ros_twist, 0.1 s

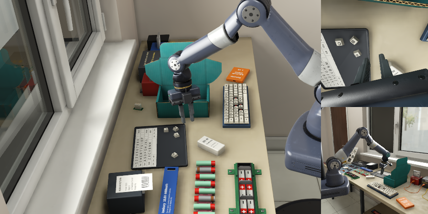R 544 114 67, -16 15 -98, -70 -71 1, 23. Base. Camera -133 1373 1057, 45 -71 -54, -87 -48 -9

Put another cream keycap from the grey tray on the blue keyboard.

twist: {linear: {x: 0.068, y: 0.109, z: -0.076}, angular: {x: 0.02, y: 0.03, z: 0.27}}
gripper: {position: 0.023}
cmd_vel: {linear: {x: 0.000, y: 0.000}, angular: {z: 0.00}}
